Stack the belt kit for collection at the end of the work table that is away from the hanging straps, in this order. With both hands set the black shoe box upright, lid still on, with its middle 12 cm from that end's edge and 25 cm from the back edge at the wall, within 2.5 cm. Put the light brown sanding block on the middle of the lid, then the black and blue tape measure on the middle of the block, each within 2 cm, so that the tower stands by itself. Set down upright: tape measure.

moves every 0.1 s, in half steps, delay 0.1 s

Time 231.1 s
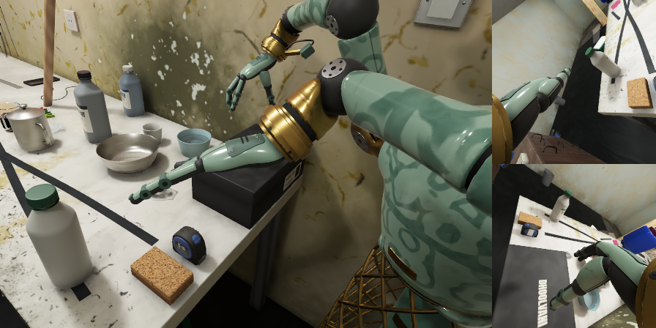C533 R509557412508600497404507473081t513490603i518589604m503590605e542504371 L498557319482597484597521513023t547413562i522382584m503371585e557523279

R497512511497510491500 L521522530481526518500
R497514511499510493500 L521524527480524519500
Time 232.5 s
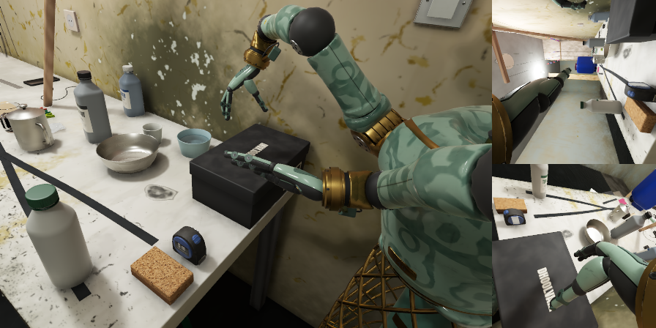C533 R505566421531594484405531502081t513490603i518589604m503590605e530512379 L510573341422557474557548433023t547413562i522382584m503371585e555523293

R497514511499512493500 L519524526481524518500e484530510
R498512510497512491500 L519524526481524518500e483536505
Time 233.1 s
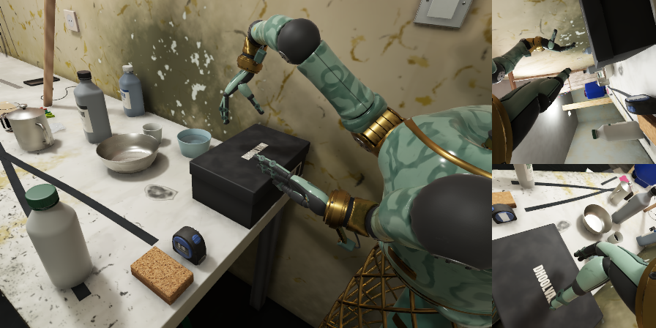C533 R504570425538589477410542514081t513490603i518589604m503590605e526518384 L515580352405531491521537410023t547413562i522382584m503371586e549537296

R498514510497512491500 L516522526478526518500e492532491
R497514511499512490500 L516524526478526518500e493530493
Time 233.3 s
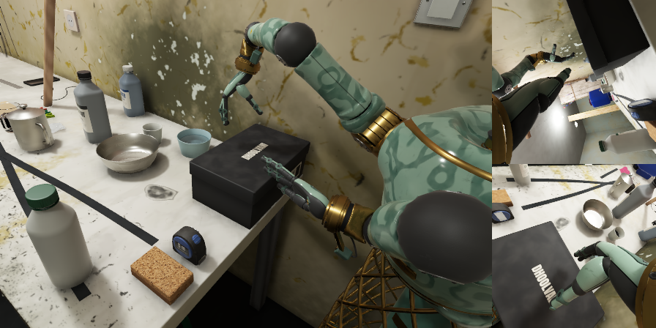C533 R503571426540588474412544517081t513490603i518589604m503590605e525519385 L517582354403526496512533406023t547413562i522382584m503371585e548539296

R498512513499512490500 L516524526481526518500e494530494
R500512511497510491500 L516522526481526518500e496532490
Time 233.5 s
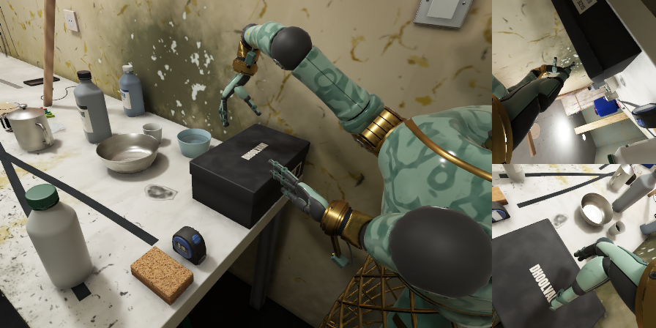C533 R503572428543586471416549521081t513490603i518589604m503590605e523521388 L519584358402517506498524403023t547413562i522382584m503371586e547544295

R498514510497510491500 L514522526480526519500e496528484
R497512511499512493500 L514522526480526519500e497524489
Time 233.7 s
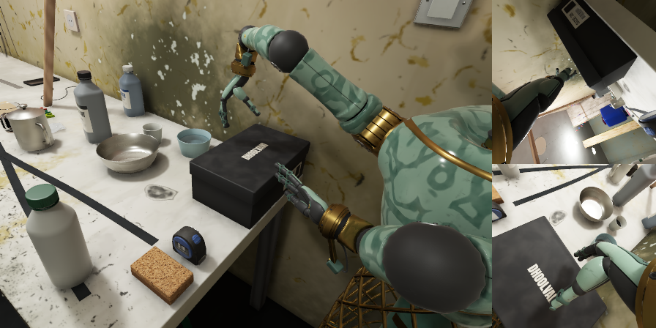C533 R502574429544584469417551523081t513490603i518589604m503590605e523522389 L520586361402512513489518402023t547413562i522382584m503371585e547546294

R497512511499512493500 L512522527480524519500e497522489
R498514510497512491500 L512522527480524519500e499524490
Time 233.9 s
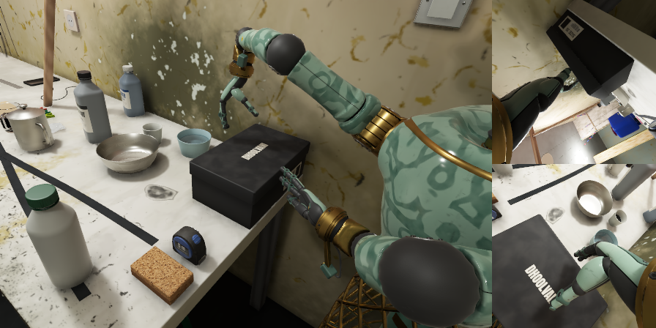C533 R502575430545583466420554527081t513490603i518589604m503590605e522524391 L521588364403506522479509403023t547413562i522382584m503371586e546549293

R498514510497510491500 L511522529481526518500e500522486
R497512511497510491500 L508522528480526517500e502524493
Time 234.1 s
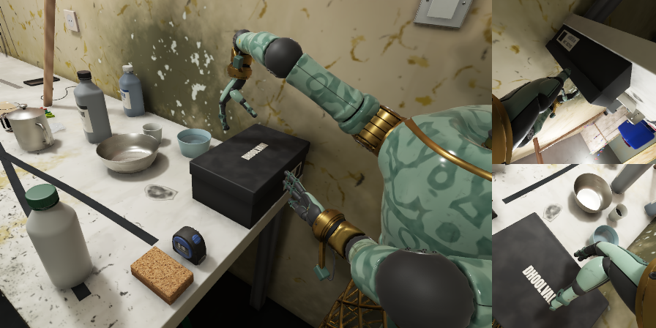C533 R501576431546581463424557530081t513490603i518589604m503590605e522526393 L522590368405500531469499405023t547413562i522382584m503371586e546553292

R498512510497510491500 L507520527481524518500e500514494
R500512508499510493500 L505520526483522517500e500506506
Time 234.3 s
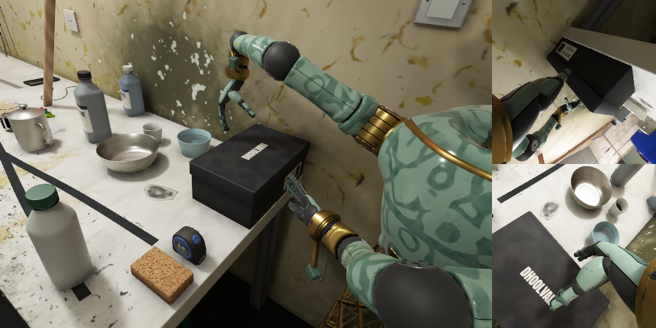C533 R501578433548578460428561532081t513490603i518589604m503590605e522529397 L523593372409496542459487410023t547413562i522382584m503371585e546556291

R501508507500508494500 L504516521487516512500e500500508
R501506504499506496500 L504510513491512508500e500500503
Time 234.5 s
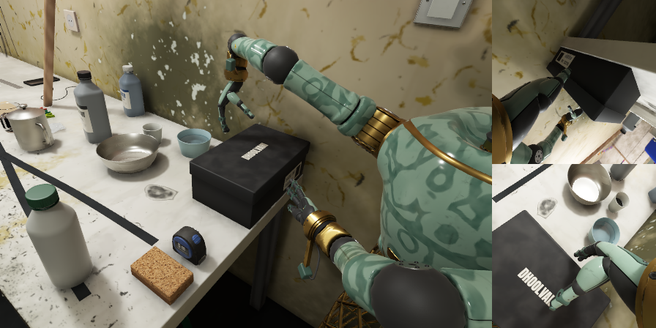C533 R500579434549577458430563534081t513490603i518589604m503590605e522531399 L523595375413494548454480414023t547413562i522382584m503371586e546557292

R501504501 L504508507494508506500e500502500
hold
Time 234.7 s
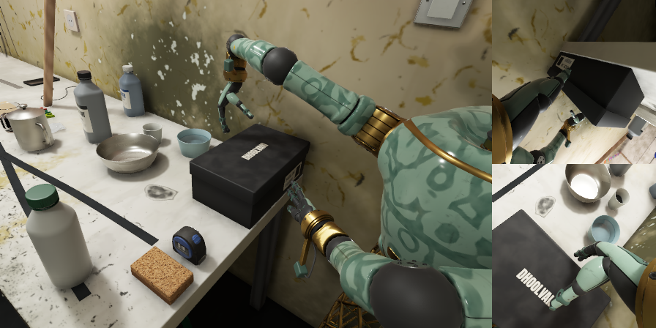C533 R500579434549576457432564535081t513490603i518589604m503590605e522532400 L523596376414493551451477416023t547413562i522382584m503371586e546557292

hold
hold
hold
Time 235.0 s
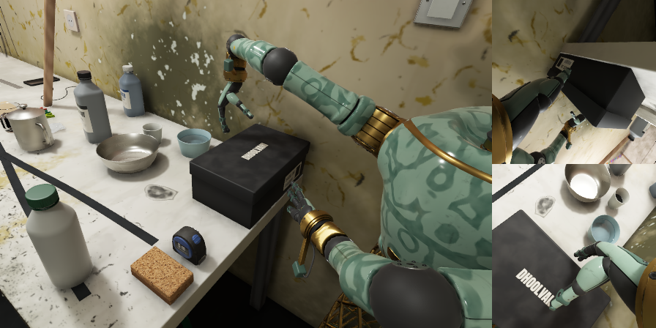C533 R500579434549576457431564535081t513490603i518589604m503590605e522531400 L523595376415493551451477416023t547413562i522382584m503371586e546557292

hold
R506502497 L504500499
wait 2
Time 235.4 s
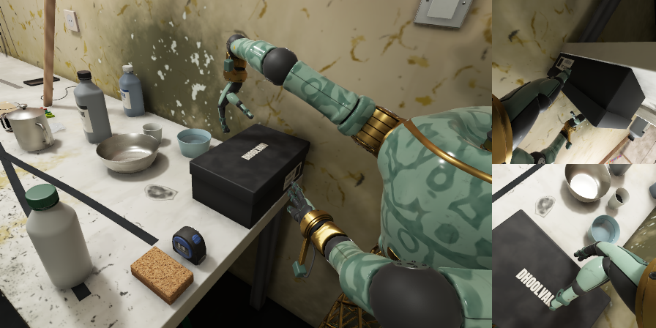C533 R500579434549576457431564535081t513490603i518589604m503590605e522531399 L524595376415493551451477416023t547413562i522382584m503371586e546557292

R503518500 L504508510
R504536501 L504516521e503522514
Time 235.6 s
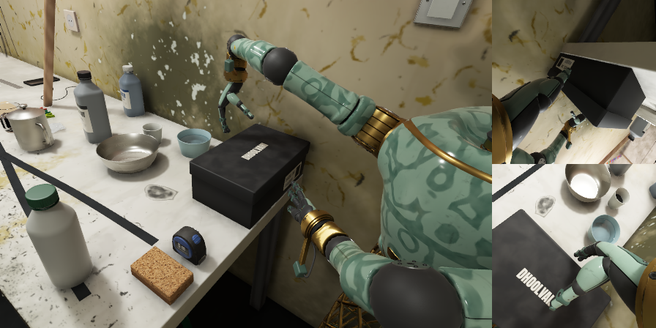C533 R500580434549576457431564535081t513490603i518589604m503590605e521532399 L524595376414493551451477416023t547413562i522382584m503371586e546558293

R506550503 L505522528e505536514
R507556502 L505524531e507534521
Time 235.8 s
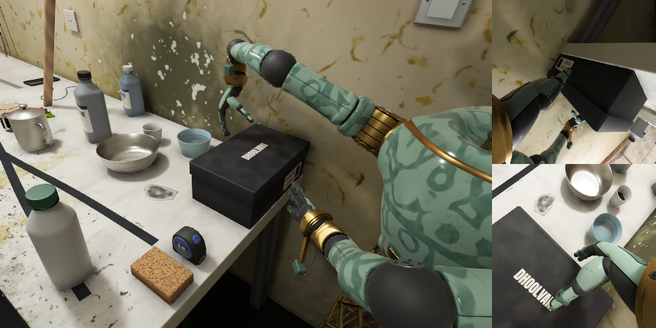C533 R501584435549576457431564535081t513490603i518589604m503590605e520534399 L524597379414493551451477416023t547413562i522382584m503371586e547562295

R508552500 L502520528e507526521
R509542497 L497516523e507522516
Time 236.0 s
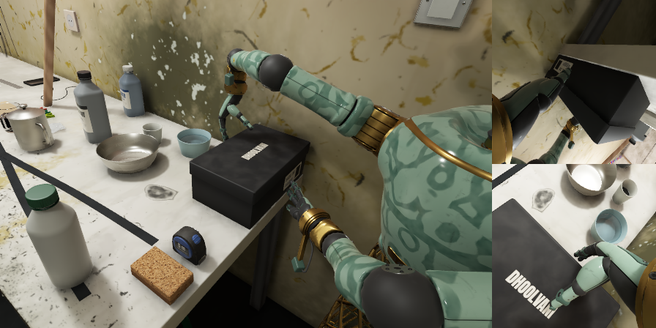C533 R501589435549576457431564535081t513490603i518589604m503590605e520535399 L524599382414493551452477416023t547413562i522382584m503371586e548564296

R510532493 L490510515e505518509
R513522490 L486506514e504514507
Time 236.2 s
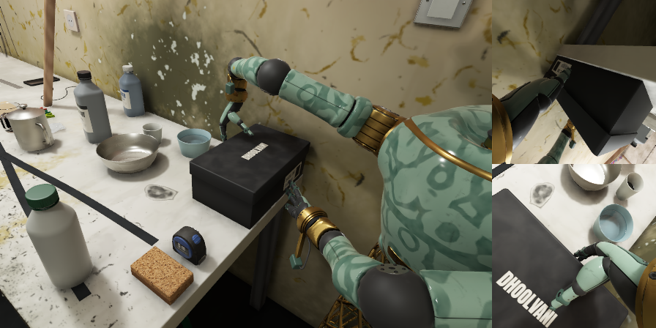C533 R502594435549576457431564535081t513490603i518589604m503590605e519537399 L524601385414493551452477416023t547413562i522382584m503371586e548567298

R517510489 L486504511e504512507
R517502489 L489502508e504510504
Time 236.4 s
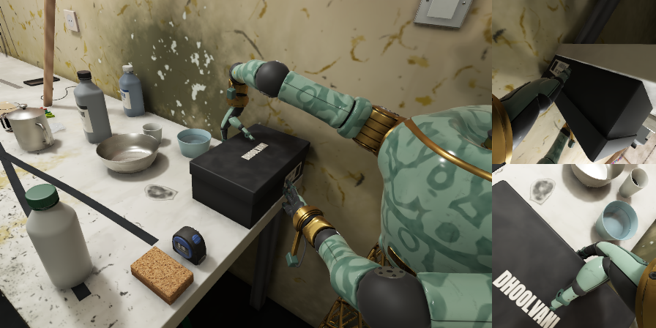C533 R503597434549576457431564535081t513490603i518589604m503590605e519538398 L522602387414493551451477416023t547413562i522382584m503371586e549569299

R511500492 L494500506e503506503
hold
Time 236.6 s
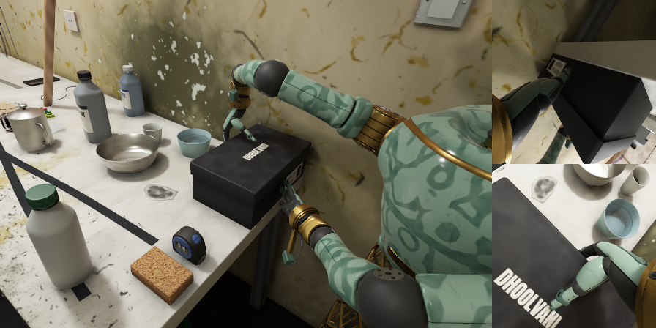C533 R504597433549576457431563535081t513490603i518591604m503591605e518537396 L520602388415493552451477416024t547413562i522381584m503370585e549570299

Ri500497501m500497501 Li500498497
Lm501502502
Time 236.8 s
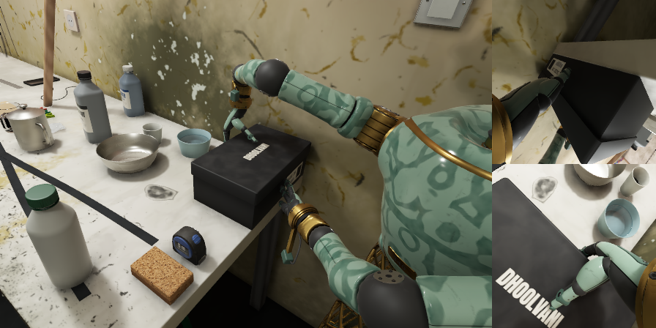C533 R505597433548577458431563535081t513490603i518592603m503592605e518536396 L520602388415493552450477416025t547413562i522381583m503370584e550570299

Ri500496501m500496501 Lm501502503
R504502496 L497502500i500499497m501503503
R506500494i500496502m501495501 L496500501i500499497m501503504
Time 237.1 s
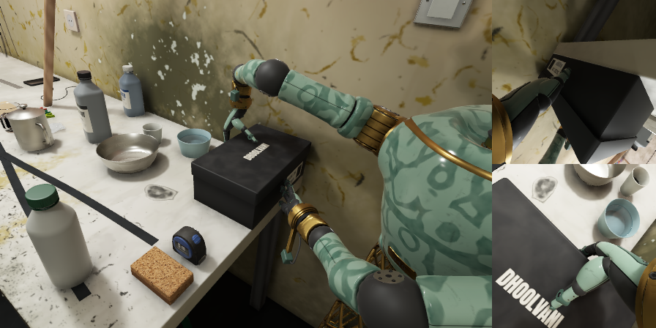C533 R505597433548577458431563535081t513490603i518591603m503592605e518536396 L520602388415493552450477416025t547413562i522380582m503369584e550570299

R504492493 L494490497i500499497m501504504
R500480492i501495502 L492480494i501499496
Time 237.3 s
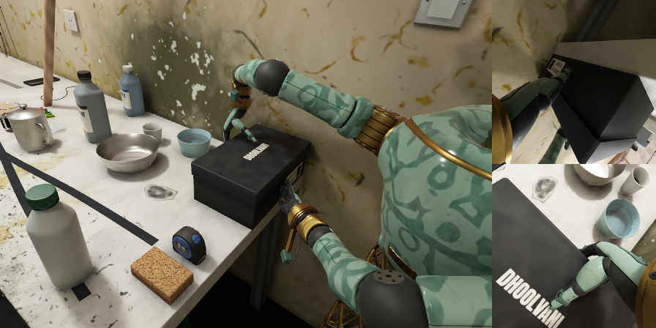C533 R505597433548577458431563535081t513490603i517591603m503592605e518536396 L520602388415493553450477417025t547413562i522380582m503369584e550570299

R495470486m501494501 L487470490i500499496
R490468481i501494502 L483466486i500501499m500505506
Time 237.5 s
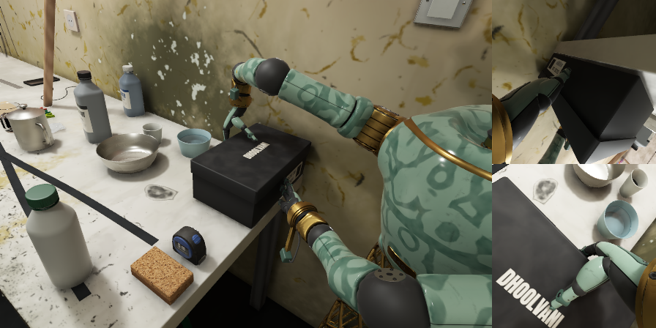C533 R504595432548577458431563535081t513490603i518591603m503592605e518535395 L519600388415493553450477417026t547413562i523379581m504369583e549568298

R484474474m500494501 L475472477i499500499m500505505
R474482467m500494501 L467480468i500501502m499505506
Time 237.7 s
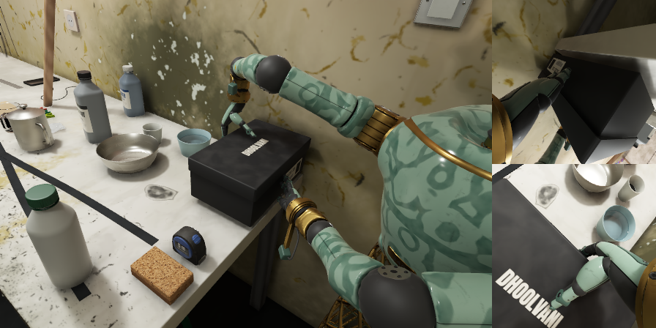C533 R503591430548577458431563535081t513490603i518590604m504591605e518534394 L518596386415493553450476417026t547413562i523379579m505369582e548565297

R467492460i500495502 L458492462m498506507e501504466
R463502455m500494501 L456500460i500501503m498507508e504514466
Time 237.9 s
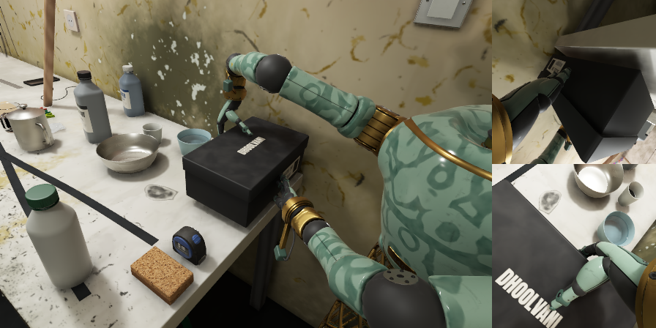C533 R499589427549577458431563535081t513490603i518589604m504590605e518533391 L515594383415493553450476417026t547413562i523379580m505369582e547564293

R467512457i499495501 L460510464i500501501m498506507e506522475
R474518464 L465518470m498506507e509524480
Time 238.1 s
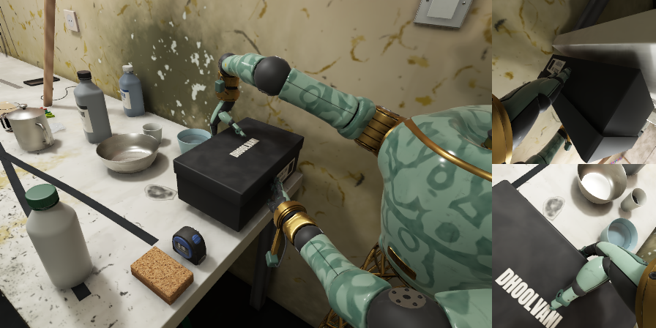C533 R495589423549577458431563535081t513490603i518590604m504590605e517534389 L510594378415493553450476417026t547413562i523380581m505369583e548565289

R484520474 L472518477i500500501m498507508e507520490
R490518481 L479518484i500499500m498507508e506516497
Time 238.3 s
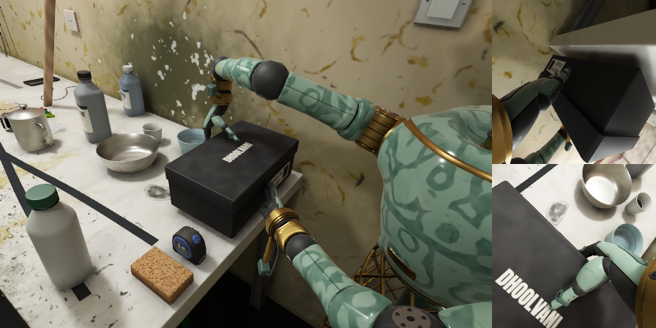C533 R491591419549576458431563535081t513489603i518589604m503590605e516536386 L506596374416493553450476417025t547413562i522380581m505369583e549569286

R496512487m501494502 Lm497508509
Ri500495502 L494504497
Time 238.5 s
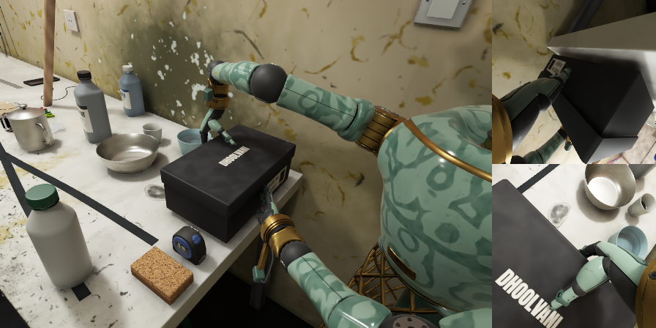C533 R489593417548577458431563535081t513489603i517589604m503590605e516537386 L505598373416493553450476417026t547413562i523379581m504369583e549570286

Ri500493502 Lm498508509
Ri500491502 Li501500500
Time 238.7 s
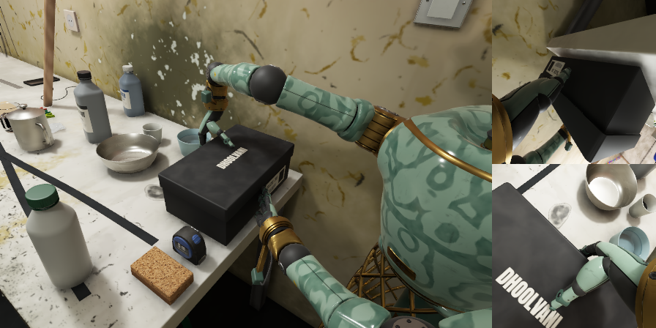C533 R489593417548577458431563535081t513489603i517589604m503590605e516537386 L505598373416493553450476417025t547413562i522380582m503370585e549570286

Ri500490502 Li501499499m499508508
Ri500490502 L494498500
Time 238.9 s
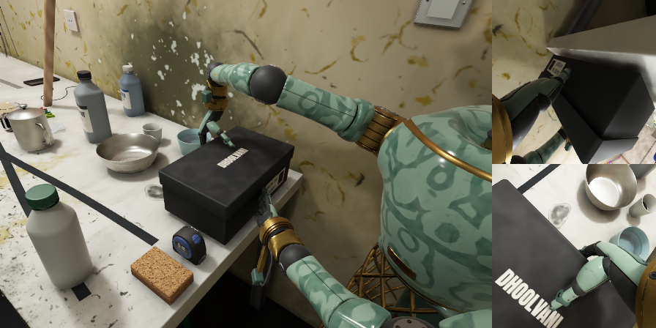C533 R489593417548577458431563535081t513489603i517588604m503590606e516537386 L505598373416493553449476417025t547413562i522380583m503370585e549570285

R507500496i500490503 Li501499498
Ri500489503 Li500498497
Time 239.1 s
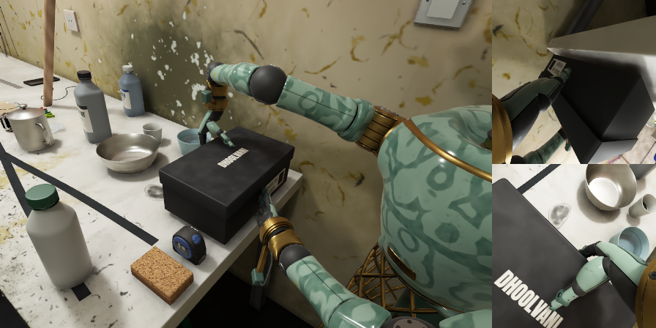C533 R489593417548577458431563536081t513489603i518587604m503589606e516537386 L505598373416494553449476417025t547413562i522380582m503371585e549570285

Ri500488503m500495500 Lm499508508
Ri500487503 Li500499499
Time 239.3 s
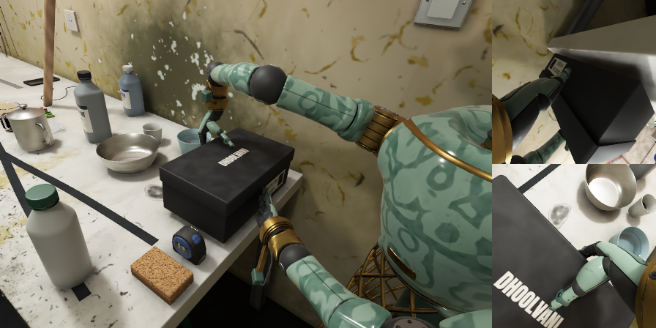C533 R489593417548577458431563536081t513489603i518587605m504589606e516537386 L505598373416494553449476417025t547413562i523380582m503371585e549570285

hold
Li500499499
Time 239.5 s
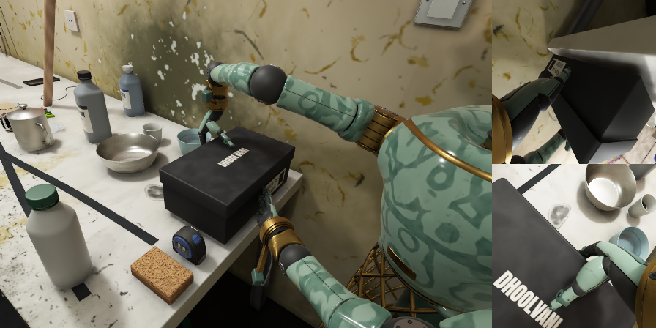C533 R489593417548577458431563536081t513489603i518586605m503588606e516537386 L505598373416494554449476417025t547413562i522380582m503371585e549570285

Ri500488502m501497500 Li500498497m500509509
R506506494m501498500 L492504500i500499498
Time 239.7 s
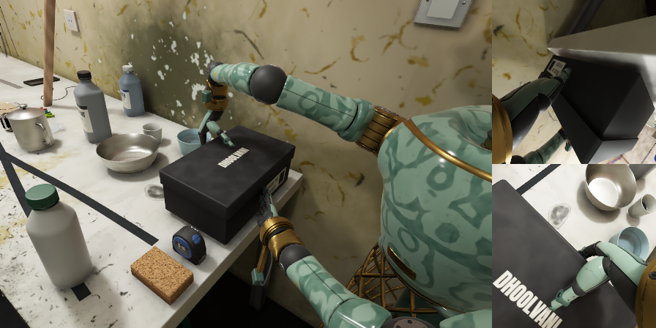C533 R489593417548577458431563536081t513489603i517586605m503587605e516537386 L505598373416494554449476417025t547413562i523379581m503370585e549570285

R504514493 L490512498
R503520494m501499500 L489518497
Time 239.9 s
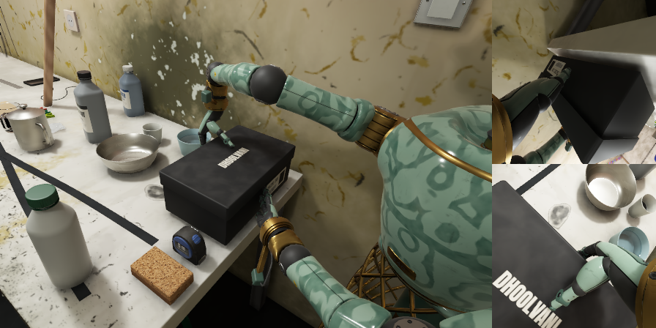C533 R489594417548577458431563536081t513489603i518585605m503587605e516537386 L505599373416494554449476417025t547413562i522379581m503370584e549570286

R503520494m501500500 L490518498i500500499m500509510
R504514493 L492512500i500499498m500509510
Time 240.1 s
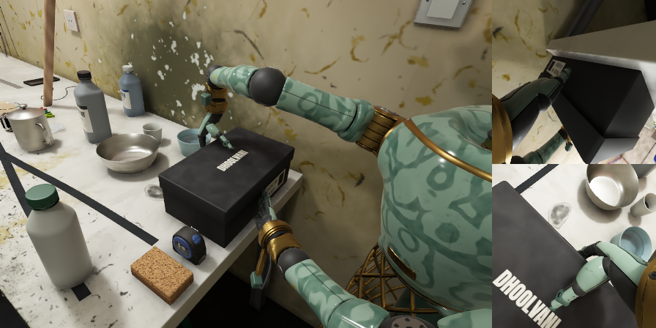C533 R488596417548577458431563536081t513489603i518585605m504587605e515539386 L504601372416493554449476417025t547413562i522380582m503371585e549571287

Rm500500501 L493506501i500499499
Rm500500501 Lm501509509
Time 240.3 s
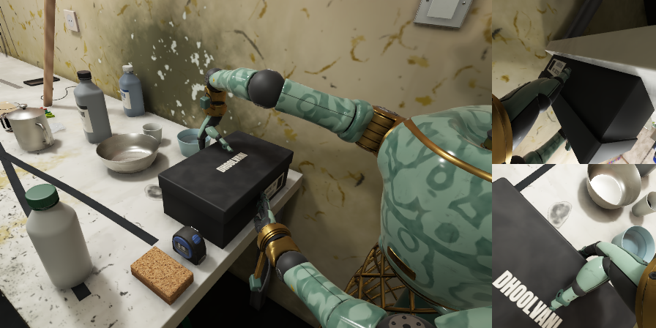C533 R488597417548577458431563536081t513489603i518586605m504588605e515539386 L504602372416493554449477417024t547413562i522381583m502371586e549571287

R506502494 Lm502510510
Li501498497
